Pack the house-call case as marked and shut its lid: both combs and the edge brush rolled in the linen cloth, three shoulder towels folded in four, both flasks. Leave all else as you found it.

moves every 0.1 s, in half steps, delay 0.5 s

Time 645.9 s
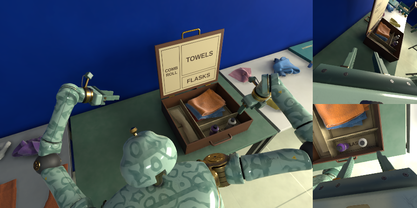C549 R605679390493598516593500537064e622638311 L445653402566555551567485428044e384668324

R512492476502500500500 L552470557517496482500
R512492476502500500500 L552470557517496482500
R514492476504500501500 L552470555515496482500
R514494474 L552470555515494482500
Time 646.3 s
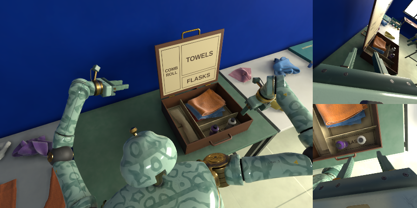C549 R607677387493598519593500537064e622638306 L456646414572540557567485427044e394670332

R514496474502500502500 L550470553517494484500
R511496480e501512482 L542476543514496486500
R508498485502500500500e504516488 L531482531510498489500
R504498490e503510494 L516490517
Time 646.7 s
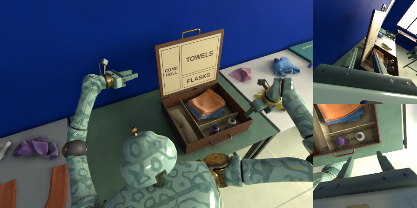C549 R610675382492598520593500537064e621638301 L467640427575524562566485427041e406671339

hold
hold
R500500500 L500500498500498500500
hold
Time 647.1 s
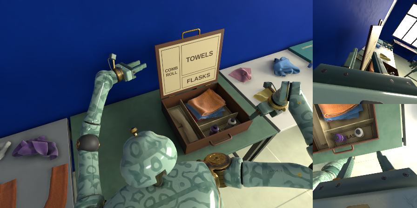C549 R613674377491597522593500537064e621640295 L478634438575508566566485427041e419670344

L500498498
hold
hold
L506498503
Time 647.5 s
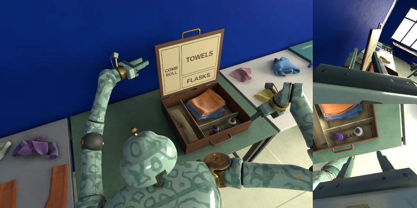C549 R613674376491597523593500537064e621641294 L480633440575505566566485427041e422669345

L513498506500500500497
L521500509
L524502514
L526502516
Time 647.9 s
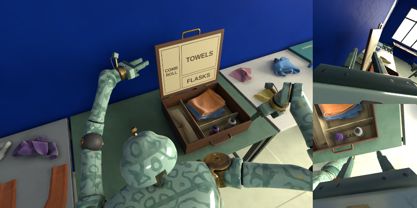C549 R613674376491597523593500537064e621641294 L480633440574505567567485427041e422669345

L528502517
L528502515
L526502516498500500500
L526502516
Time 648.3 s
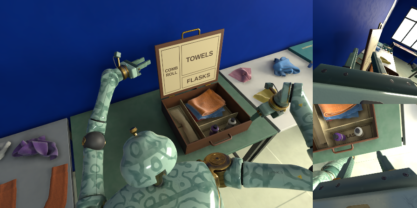C549 R613674376491597523593500537064e621641294 L483633442574505567567485427038e425668345

L528500517500500500497
L530502515500500500497
L531506511
L515502506500498500500e543456487
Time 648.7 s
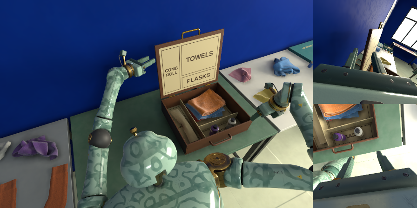C549 R613674376491597523593500537064e621641294 L489634446574505567567485427038e432664346

L502496502e520474491
Le503492496
L498498500
hold
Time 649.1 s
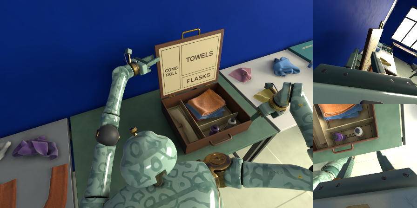C549 R613674376491597523593500537064e621641294 L495634449575505566566484427035e442656345

hold
L501494494504500503500e478530511
L508492485508502503495e459554516
L514494474512504504500e455562515
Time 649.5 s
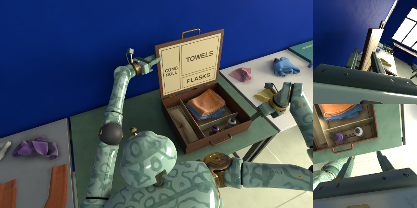C549 R613674376491597523593500537064e621641294 L495634450574505567567484427035e448651344

L519496467514508504493
L522494463515510504500
L524494461515510506500
L522496461515510506500
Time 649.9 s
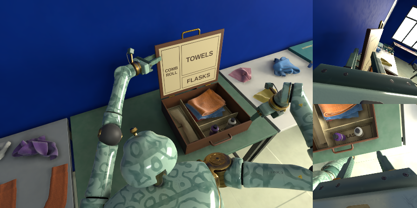C549 R613674376491597523593500537064e621641294 L496634449574505567567486427035e446653344

L518498464515510506497
L516500466513510506500
L516500466513512506500
L516500466513512506500
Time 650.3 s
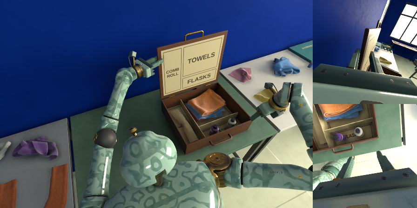C549 R613674376491597523593500537064e621641294 L500633442578501563563496423027e438664346

L514502466513512506500
L514504466513510506500
L514504466513510506500
L514506464513510506500
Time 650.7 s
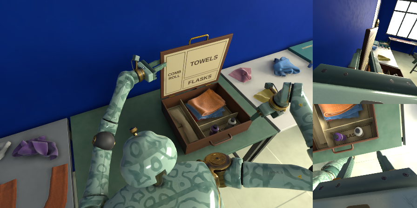C549 R613674376491597523593500537064e621641294 L504633435582499558557507418024e434670347

L514506464515510508500
L514508464515508508500
L514508462515508508500
L514512462513508508500e486516496
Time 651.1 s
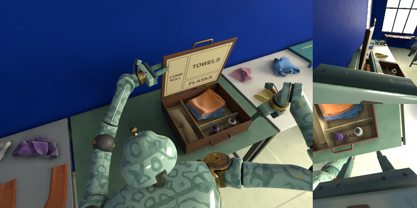C549 R613674376491597523593500537064e621641294 L507634428586498551550518416024e433675346

L516512462515506508500e486516496
L514514464515506508500
L514516464515506508500
L514516464515504508500
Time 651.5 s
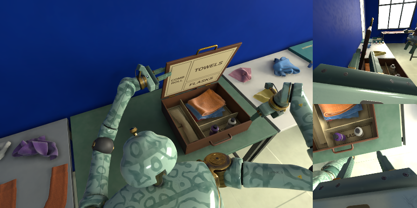C549 R613674376491597523593500537064e621641294 L510636420589498545543530415024e431679346

L514516466515504508500
L511514471513504506500
L509512479509504506500
hold
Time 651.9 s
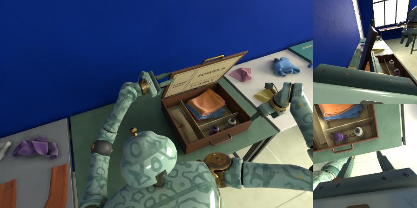C549 R613674376491597523593500537064e621641294 L513639412591499540537542417024e429684345

L501500496
hold
hold
L503502492504500501500
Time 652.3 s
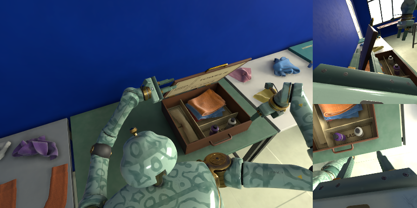C549 R613674376491597523593500537064e621641294 L516643406593500538533552421024e427688344

L504508486508502503500
L507514479509504506500
L510518473511504508500
L511522469513504510500
L511522471515504510500
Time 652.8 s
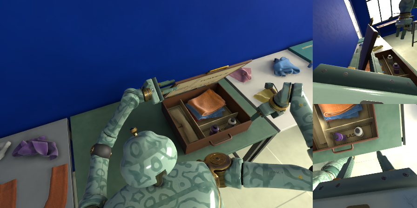C549 R613674376491597523593500537064e621641294 L516643405593500537531553421024e427688344

L510522473513506510500
L510522473513506510500
L510524473513506510500
L508524473513506510500
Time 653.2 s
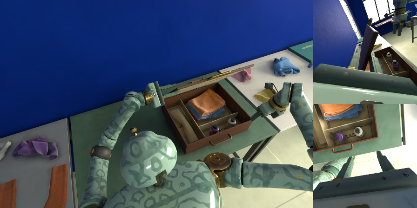C549 R613674376491597523593500537064e621641294 L518647400594502535527561425024e426691343

L508524475510506512500
L508526477510506512503
L508526477512506512500
L507524479511504510500
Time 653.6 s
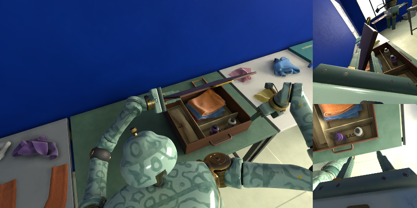C549 R613674376491597523593500537064e621641294 L521652394595506532519570431024e425694342

L507520483509504509500
L504514486507504507500
L501506492
hold
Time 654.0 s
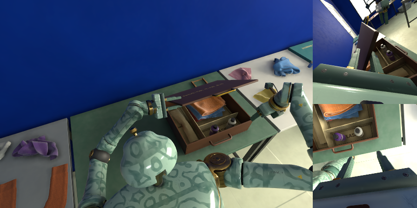C549 R613674376491597523593500537064e621641294 L522658389595511528510576436028e424696341

hold
L501506496502500502500
L504512490505502505500
L504520486509502508500
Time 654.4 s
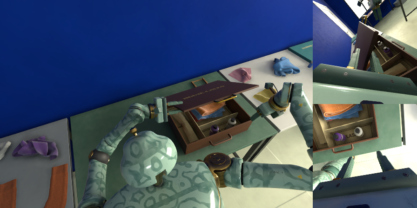C549 R613674376491597523593500537064e621641294 L524662386595515527504581441028e423697340

L505526483511502510500
L505530481511502510500
L507530481513504510500
L507530483513504510500
L505532483513502510500
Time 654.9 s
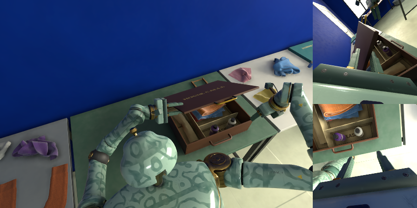C549 R613674376491597523593500537064e621641294 L524663385595517526502582442028e422698340

L504534485513502510500
L504532485513502510500
L504534486513502510500
L502532486513500508500
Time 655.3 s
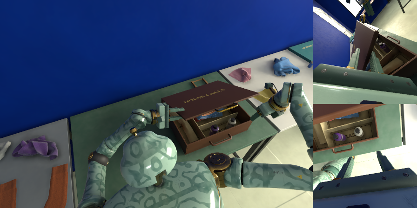C549 R613674376491597523593500537064e621641294 L525670381594521526495586450028e421700339

L502528490511500506500
L501520492508500503500
L501510496504500503500
hold
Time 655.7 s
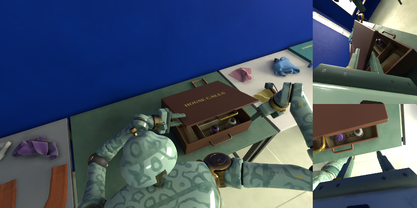C549 R613674376491597523593500537064e621641294 L526677378593526527487590458028e421703338

hold
hold
Le487482506
Le470458511
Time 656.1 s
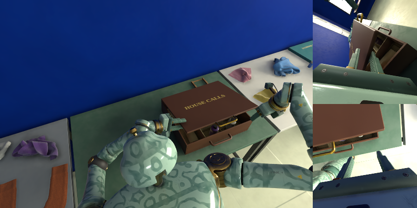C549 R613674376491597523593500537064e621641294 L527683376592528529483592466028e420706336

Le466444513
Le468444511
hold
L500498498
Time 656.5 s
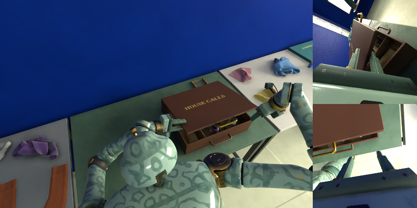C549 R613674376491597523593500537064e621641294 L527684375591528529482592466028e420706336

hold
hold
L500502498502500500500
L501506496504500501500
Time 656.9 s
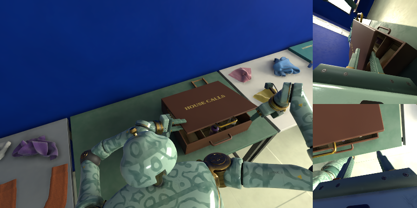C549 R613674376491597523593500537064e621641294 L527684376591528529482592466028e413696338

L501512494506500501500
L501516494508500501500
L501518494510500502500
L499518494508500501500
L499518494508500501500
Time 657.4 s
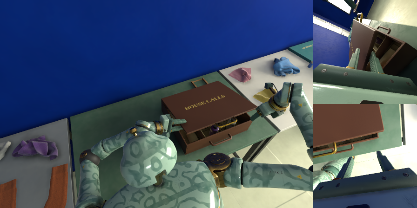C549 R613674376491597523593500537064e621641294 L527684375591528529482593467028e413695338

L499518496508500501500
L499518496508500501500
L499518496508500499500
L497518495510500500500
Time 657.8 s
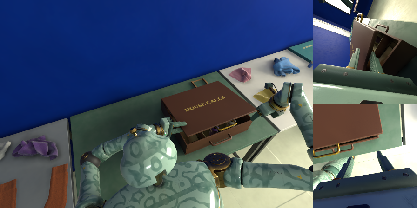C549 R613674376491597523593500537064e621641294 L527688374591527531481594473028e413698337

L497518495508500499500
L497514495506500499500
L497510495504500501500
hold
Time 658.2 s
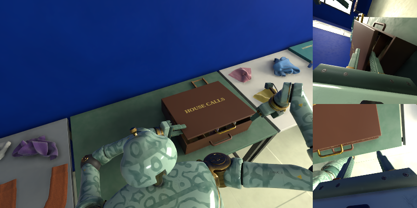C549 R613674376491597523593500537064e621641294 L527692373591526533480596478028e412702335

L500500498502500500500
hold
hold
L498498498
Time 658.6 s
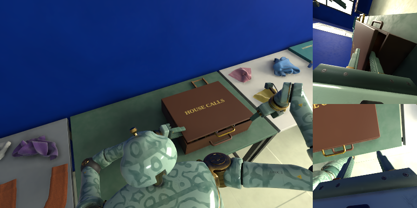C549 R613674376491597523593500537064e621641294 L526696373591524534481597484028e412706333

L496498497
L492498497
L490500496
L491500494
L491498494
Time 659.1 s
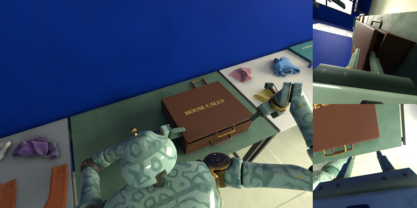C549 R613674376491597523593500537064e621641294 L526697373591524534480597485028e411707332

L491498494
L491498494
L491500494
L492502497
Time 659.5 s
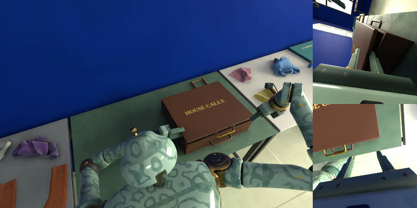C549 R613674376491597523593500537064e621641294 L525697372591524534480597485028e410707332

L492500497502500500500
L493500495
L491500494
L490500496
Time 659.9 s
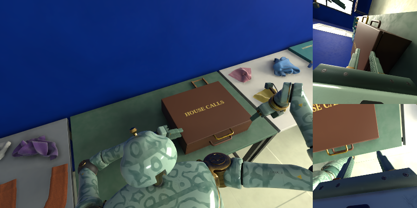C549 R613674376491597523593500537064e621641294 L523697371591524534480597485027e408707331

L492498497
L493498495
L493498495
L494500497
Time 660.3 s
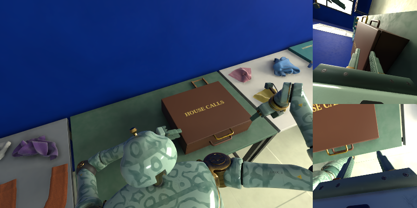C549 R613674376491597523593500537064e621641294 L521697370591524535480597486027e407707330

hold
hold
hold
L494486497500500500504
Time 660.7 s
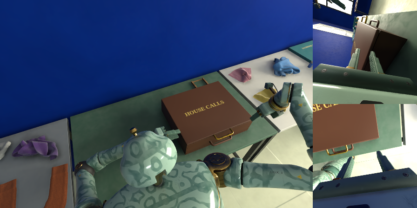C549 R613674376491597523593500537064e621641294 L519697370591524535480597485027e405707329

L487474494500500500513
L479460491
R500498498500500500510 L474450488500500500515
L474444488
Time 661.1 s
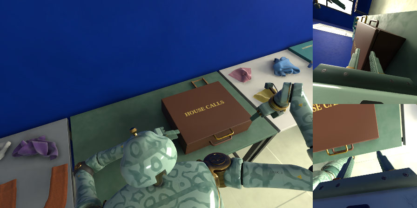C549 R613674376491597523593500537064e621641294 L519697370591524535480597485027e404707329

R500500498500500500510 L478442488500500500516
R500500500 L480442489
R500498500500500500511 L480440487500500500515
L482440485
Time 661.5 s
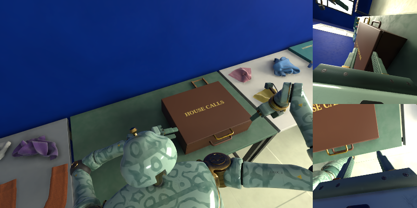C549 R613674376491597523593500537068e621641294 L515691368591524535480597485054e401703329

R500500498500500500510 L484440485500500500516
R500500498 L486440486
R500498500500500500505 L488440486500502500508
L490450488
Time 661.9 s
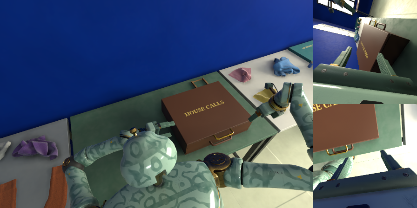C549 R613674376491597523593500537095e621641294 L510679366591524535480597485084e396694330

L493464491
R500500498 L499480496
hold
hold
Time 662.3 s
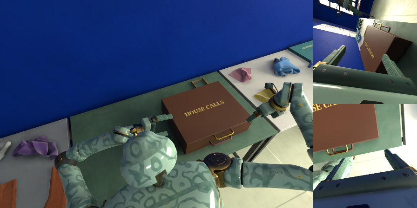C549 R613674376491597522593500537110e621641294 L507666363590524535480597485110e393683330

hold
hold
hold
hold
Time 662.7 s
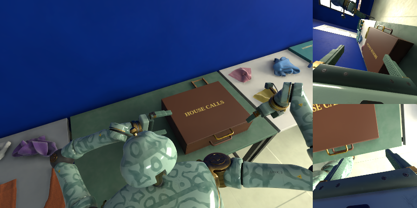C549 R613674376491597522593500537110e621641294 L506659362591524534480597485110e392676330

hold
hold
hold
hold
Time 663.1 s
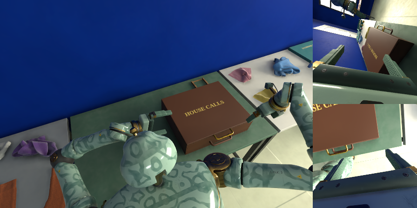C549 R613674376491597522593500537110e621641294 L506659362591524534480597485110e392676330

hold
hold
hold
hold
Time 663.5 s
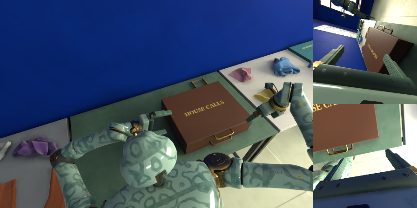C549 R613674376491597522593500537110e621641294 L506660362591524534480597485110e392676330

done
